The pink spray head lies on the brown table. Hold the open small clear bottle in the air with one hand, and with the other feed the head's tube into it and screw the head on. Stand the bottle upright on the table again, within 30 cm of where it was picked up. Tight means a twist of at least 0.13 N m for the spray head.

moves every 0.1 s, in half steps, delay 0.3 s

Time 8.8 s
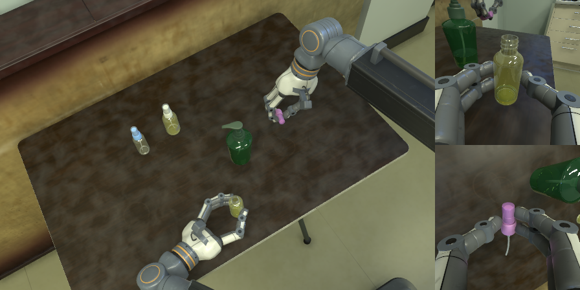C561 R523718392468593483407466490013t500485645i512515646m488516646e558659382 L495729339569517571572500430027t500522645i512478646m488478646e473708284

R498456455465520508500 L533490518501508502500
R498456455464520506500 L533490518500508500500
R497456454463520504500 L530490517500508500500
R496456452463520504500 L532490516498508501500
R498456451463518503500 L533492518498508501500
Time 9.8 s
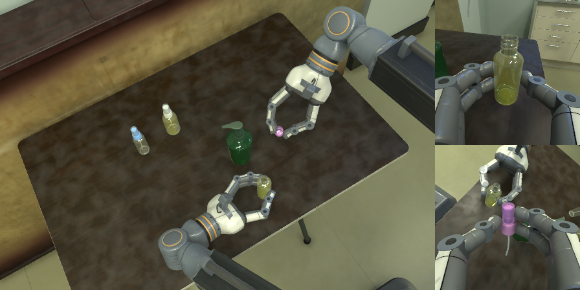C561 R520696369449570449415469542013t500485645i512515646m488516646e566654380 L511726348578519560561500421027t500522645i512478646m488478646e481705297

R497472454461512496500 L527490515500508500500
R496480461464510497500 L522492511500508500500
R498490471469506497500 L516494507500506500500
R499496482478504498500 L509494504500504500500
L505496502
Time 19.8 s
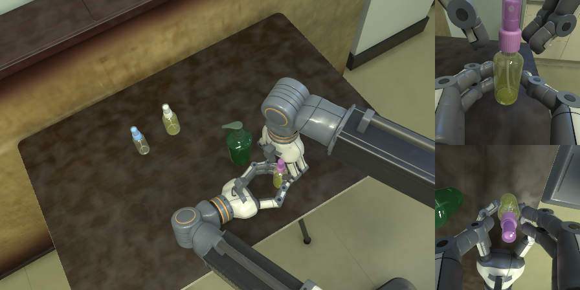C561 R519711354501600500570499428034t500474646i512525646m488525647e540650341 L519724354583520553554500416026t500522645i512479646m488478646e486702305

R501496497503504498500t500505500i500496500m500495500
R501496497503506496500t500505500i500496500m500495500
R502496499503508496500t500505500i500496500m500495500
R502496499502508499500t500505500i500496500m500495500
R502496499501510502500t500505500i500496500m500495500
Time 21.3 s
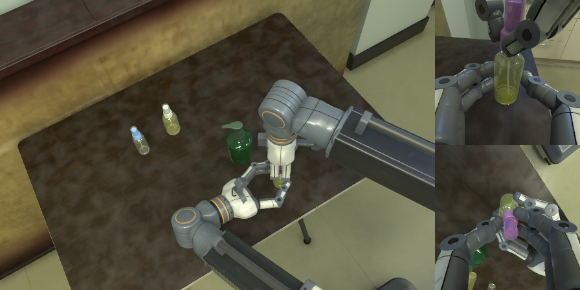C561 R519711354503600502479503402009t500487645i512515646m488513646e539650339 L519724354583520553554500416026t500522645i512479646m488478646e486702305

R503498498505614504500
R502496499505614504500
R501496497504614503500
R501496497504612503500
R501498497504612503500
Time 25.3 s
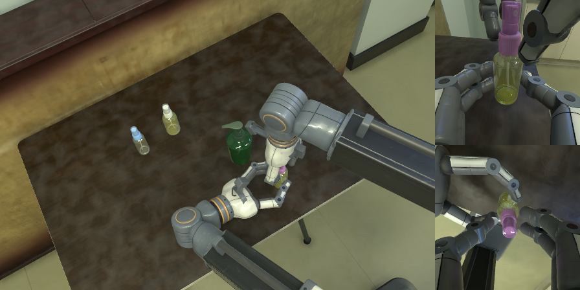C561 R520711353504600502543497590032t500475645i512523646m488524646e539650338 L520724354583520553554499416026t500522645i512479646m488478646e486702305

R505498502496388497500
R504498503496386497500
R504496503495386498500
R504496503496386497500
R504496503496388497500
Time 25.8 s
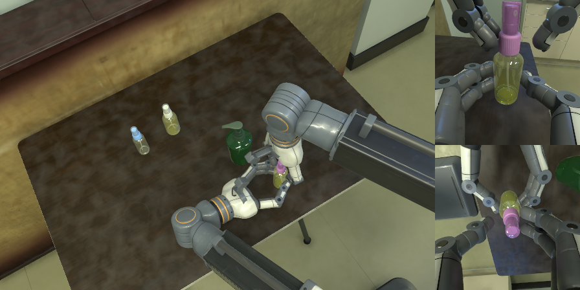C561 R521711354503600502438500578031t500475645i512523646m488524646e540650338 L520724354583520553554499416026t500522645i512479646m488478646e486702305

R501498502496388497500
R499498503496386497500
R499498503496386497500
R499498503496386497500
R498498501496386497500
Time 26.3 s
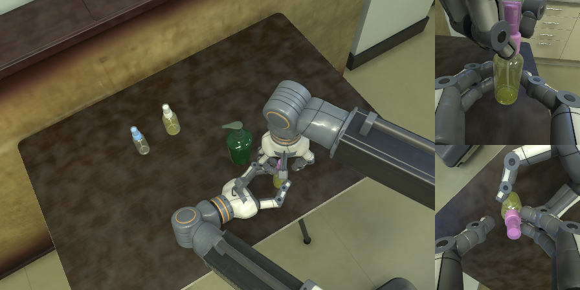C561 R521711354503600502401503488031t500475645i512523646m488524646e540650339 L520724354583520553554499416026t500522645i512479646m488478646e486702305

R498496501496386497500
R499496498496388497500
R499498498496388497500
R499498498496386497500
R497498499496386497500
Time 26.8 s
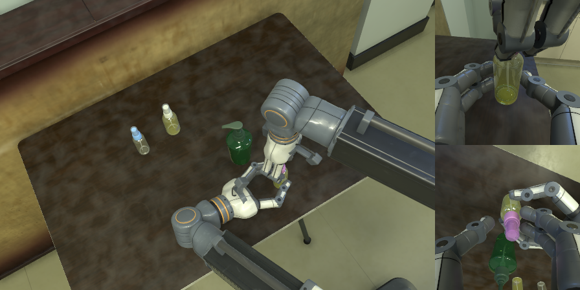C561 R520711355503600502449503414031t500475645i512523646m488524646e540650340 L520724354583520553554499416026t500522645i512479646m488478646e486702305

R498496497496386497500
R498496497497394499500
R501496497497432499500
R502498499500474500500
hold
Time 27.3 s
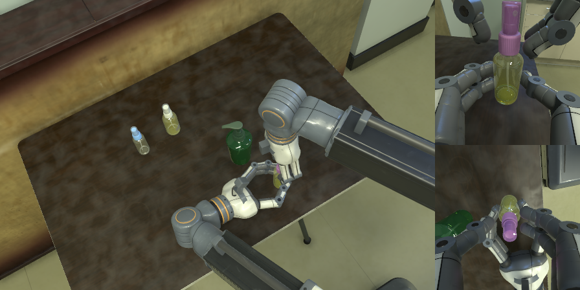C561 R519711355503600502553500415031t500475645i512523646m488524646e539650340 L520724354583520553554499416026t500522645i512479646m488478646e486702305

R502498499500500500500
hold
Rt500503500i500496500m500496500
R503498498500502500500t500504500m500495500
R503498496500504500500t500504500i500496500
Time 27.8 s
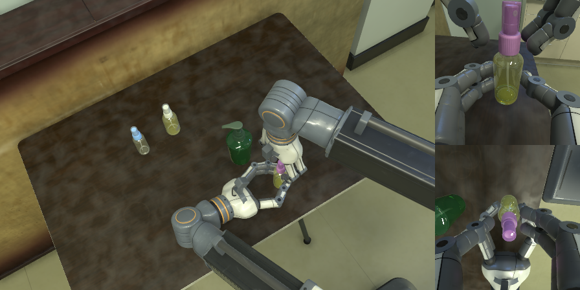C561 R519711355503600502563499422031t500475645i512523646m488524646e538650340 L520724354583520553554499416026t500521645i512479646m488478646e486702305

R503498496500506500500t500504500i500496500m500495500
R503496496500508500500t500504500i500496500m500495500
R503496498500512500500t500504500i500496500m500495500
R503498498500524500500t500504500i500496500m500495500
R502498499503558501500t500499500i500496500m500495500
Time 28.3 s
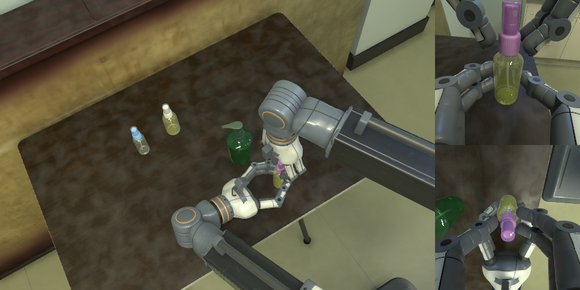C561 R520711354504600501560499420019t500481645i512517646m488517647e539650340 L520724354583520553554499416026t500522645i512479646m488478646e486702305

R502498499504592503500i500496500m500495500
R503498498504608503500i500495500m500499500
R504498500504612503500i500495500
R504498500505614502500i500495500m500501499
R502498499505614502500i500495500
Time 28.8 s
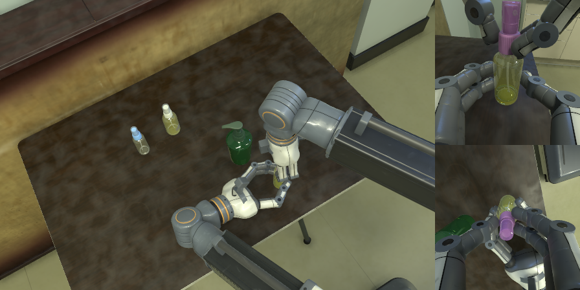C561 R520711354504600501515501401015t500481645i512512646m488512647e539650340 L520724354583520553554499416026t500521645i512479646m488478646e486702305

R502498499504614503500i500495500 L502496499
R502498499504614503500t500506498i500497498m500493498
R502498499504614503500t500512496i500494496m500488496
R502498499505614502500t500516493i500491494m500484494
R502496499505614502500t500514494i500492496
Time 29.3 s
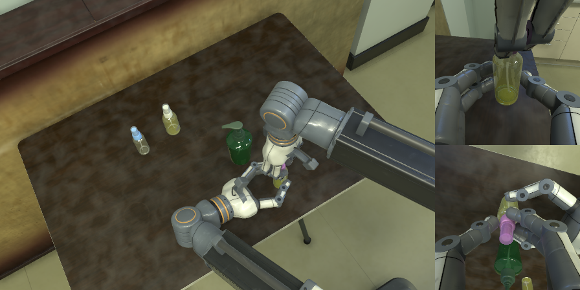C561 R520711354504600501424503435012t500481645i512505646m488515647e539651339 L519724354583520553554499416026t500521645i512478646m488478646e486702306

R503496498504614503500m500484494
R503496498504614503500i500495498
R502498499504614503500
R501498497504614503500t500513495i500497499m500482493
R501498497503614501500
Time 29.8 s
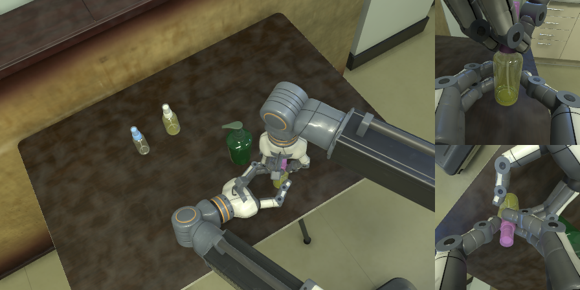C561 R520712354503600501408503540005t500485644i512500643m488514647e539651339 L520724354583520553554499416026t500522645i512478646m488478646e486702306

R501496497504614500500
R502496499505610502500i500496499m500480492
R503496498504590503500
R503496498501568502500
R503498496503558501500t500512495m500479491
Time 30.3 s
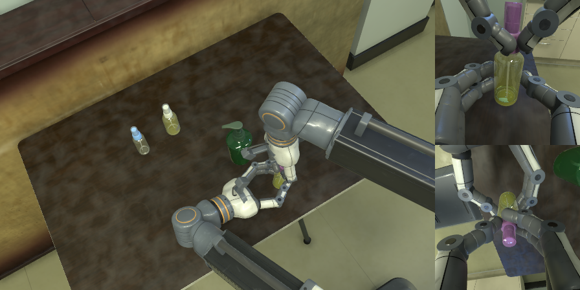C561 R520712354504600502475500597005t500486644i512501644m488515647e539651339 L520724354583521553554500416026t500522645i512479646m488478646e486702306

R503498496503554501500
R503496496503554501500
R503496498500554500500
R503496496500554500500
R503496496503554501500
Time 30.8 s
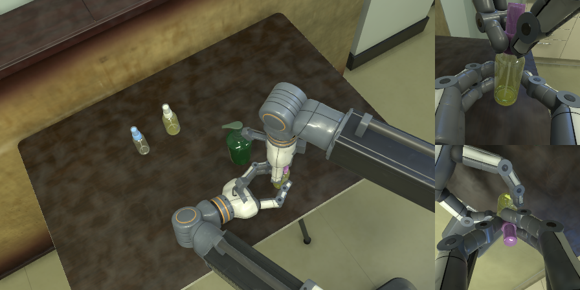C561 R520712354504600502534497594004t500486644i512500644m488515648e539651339 L520724353583521553554500416026t500522645i512479646m488478646e487702305

R503496496503556501500
R503496496503556501500i500498499m500478490
R503498496501554502500
R503496496501554502500
R503496496503554501500
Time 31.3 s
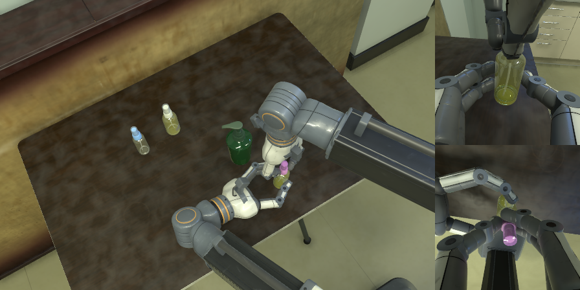C561 R520712354504600502578496562004t500486644i512500644m488514647e539651339 L520724353583520553554500416026t500522645i512480646m488479646e486702305

R501496497503554501500 Lt500480492i500512496m500516494
R501496497503554501500t500513494i500499500
R503496498501556502500
R503496496501556502500i500501501
R503496496501552502500
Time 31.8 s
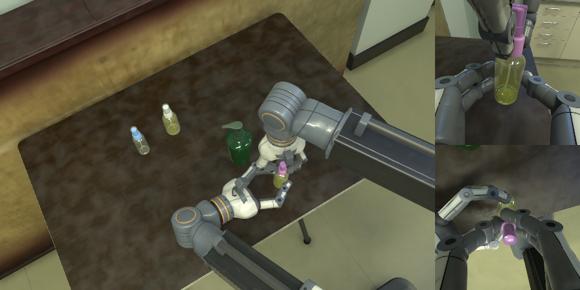C561 R520712354504600502597496524004t500486644i512499644m488514647e539651339 L520724353583520553554500416026t500522645i512480646m488479646e486702305

R501496497502540499500
R501496497500528500500t500514494m500477489
R503498496500520500500
R502498499500500500500 L502498499500500500500
hold
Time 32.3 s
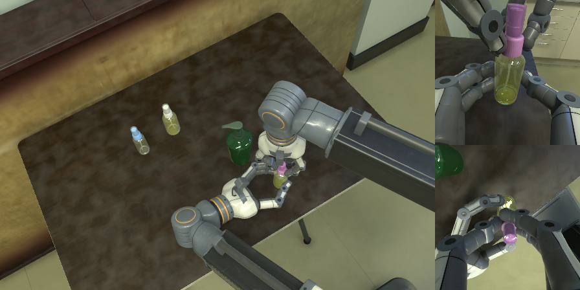C561 R520712354504600501598496481004t500485644i512498644m488514647e539651340 L520724353583520552553500415026t500522645i512480646m488479646e486702305

hold
hold
hold
Ri500502501m500478490
Rt500507498i500501501m500489496
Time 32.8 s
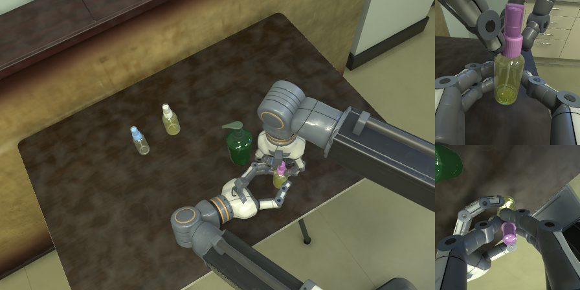C561 R520712354504600501598496480004t500485644i512499644m488514647e538651340 L520724353583520552553500415026t500522645i512479646m488478646e486702306

Rt500499500i500501500m500500501
Rt500499500i500502500m500502500
Rt500498499i500503500m500503499
Rt500497499i500505500m500503499
Rt500491500i500518502m500507499
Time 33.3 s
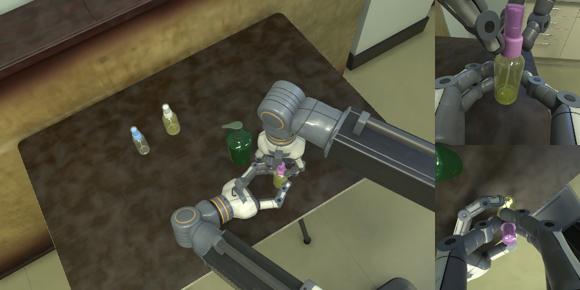C561 R520712354504600501598496480006t500484645i512499644m488516648e538651340 L520724353583520552553500415026t500522645i512479646m488478646e486702306

Ri500520502
Rt500496501i500523502
Rt500500501i500520502m500501500
R502496499i500508501 L502496499
R502490499i500500501 L502502499
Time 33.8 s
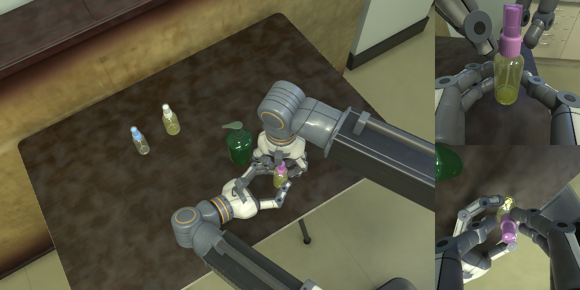C561 R520712354504600501598496479026t500475645i512514645m488523647e538651340 L520724353583520552553500416026t500522645i512479646m488479646e486702305

R502478499 L502510499
R504462500 L502522499499500503500
R508448502 L502532499497500504500
R520444512 L504538500496500505500
R536446523 L503540501
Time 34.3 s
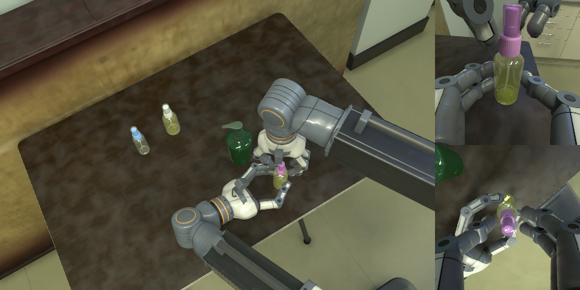C561 R520709354504600501598496479030t500476645i512524647m488523647e538649340 L520726353583520552553500415026t500522645i512479646m488479646e486703306

R550452532 L503532501
R557456532 L502520499498500501500
R552464531 L502510499
R541472523 L502504499
R523482512 L502502499
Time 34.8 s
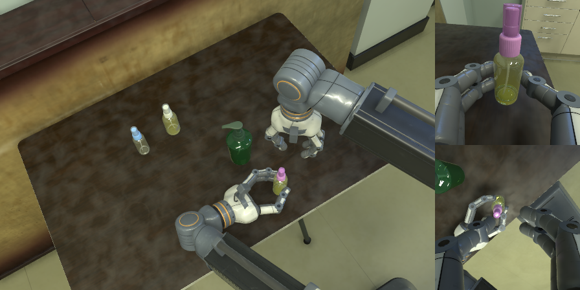C561 R529695360504600501598496480030t500476645i512523647m488523647e547637345 L520736354582524552553499415026t500522645i512479646m488479646e486711306

hold
hold
L502498499
hold
hold
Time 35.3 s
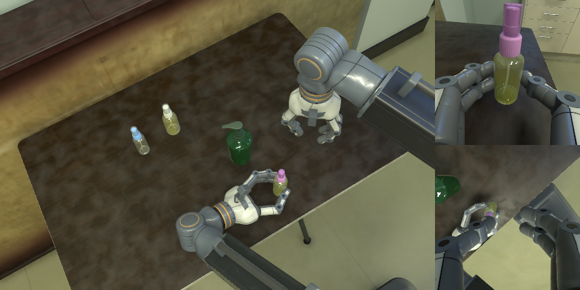C561 R534692364504600501598496479030t500476645i512523647m488523647e551634347 L520737354582524552553499415026t500522645i512479646m488479646e486711306

hold
hold
hold
hold
L502498499
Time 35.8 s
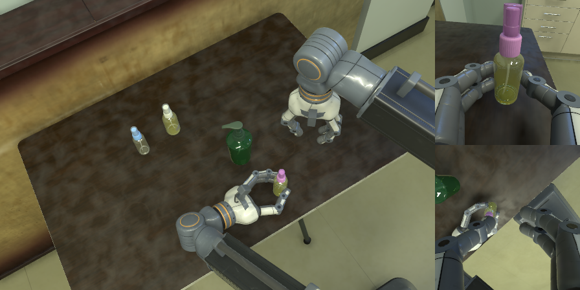C561 R534692364504600501598496479030t500476645i512523647m488523647e551634347 L520736354582524552553499415026t500522645i512479646m488478646e486711306

hold
Lt500487496i500509498m500511497
Lt500497499i500502499m500503499
Lt500501500i500499500m500499500
Lt500502500i500498500m500498500
Lt500503500i500497500m500497500
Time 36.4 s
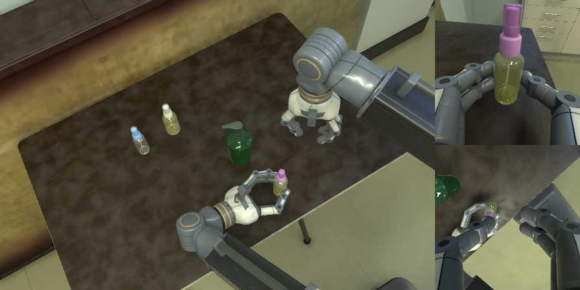C561 R534692364504600501598496479030t500476645i512523647m488523647e551634347 L520736354582524552553499415027t500522645i512479646m488478646e486711306

Lt500505500i500495500m500495500
Lt500509500i500492500m500492500
Lt500507500
hold
Li500498500
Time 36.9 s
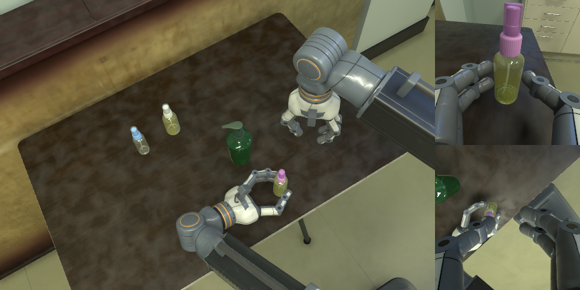C561 R534692364504600501598496479030t500476645i512523647m488523647e551634347 L520737354582524552553499415036t500527645i512474646m488473646e486711306

L499496498
L492498493
L481496486
L466488476
L453474469
L444462462
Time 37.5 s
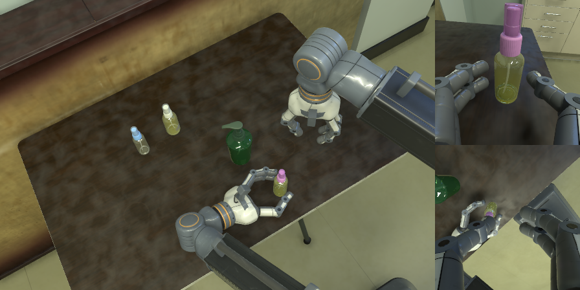C561 R534692364504600501598496479030t500476645i512523647m488523647e551634347 L519737353582524552553499415048t500533645i512469646m488468646e485711305

L444456462
L456462470
L470474480
L488486491
L498494497
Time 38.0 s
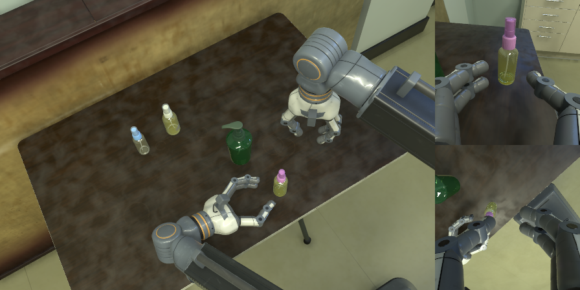C561 R534692364504600501598496479030t500476645i512523647m488523647e551634347 L506729345582524552554499416048t500533645i512468646m488468646e474704299

hold
hold
hold
hold
hold
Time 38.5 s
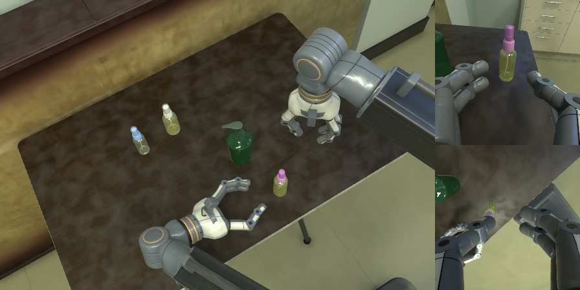C561 R534692364504600501598496479030t500476645i512523647m488523647e551634347 L503727343582524552553499415048t500533645i512468646m488468646e472703298

hold
hold
hold
hold
hold
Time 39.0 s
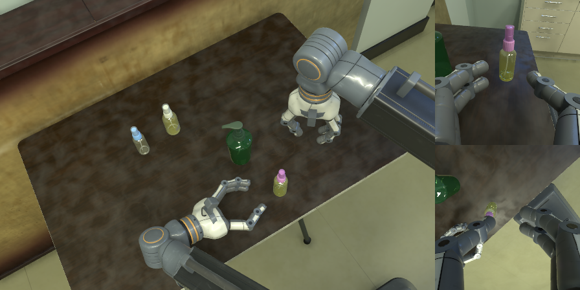C561 R534692364504600501598496479030t500476645i512523647m488523647e551634347 L503727343582524552553499415048t500533645i512468646m488468646e472703298

done
